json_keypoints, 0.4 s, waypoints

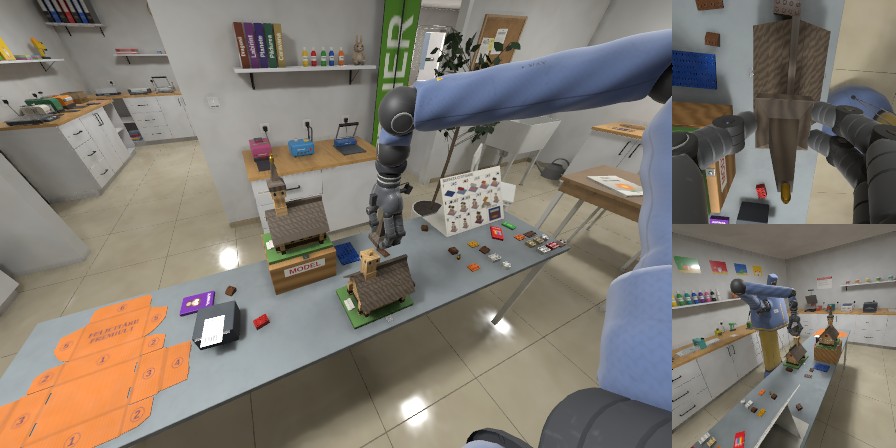R 626 -281 316, 0 -1 -100, -98 -18 0, 48, tips 0 -36 176, 15 34 178, -15 34 178. Base. Camera 140 -27 764, 77 -18 -61, -23 -97 0
{"arm": {"points": [626.2, -279.5, 435.6, 659.2, -275.0, 315.5, 592.8, -286.8, 315.7], "thumb": [0.0, -36.2, 175.9], "index": [15.2, 33.9, 177.7], "middle": [-15.2, 33.8, 177.6]}, "base": [0.0, 0.0, 0.000]}

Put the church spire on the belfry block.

{"arm": {"points": [608.5, -246.3, 428.1, 632.6, -242.7, 307.7, 580.8, -252.0, 308.6], "thumb": [0.0, -7.4, 166.0], "index": [15.2, 10.1, 170.7], "middle": [-15.2, 10.1, 170.8]}}
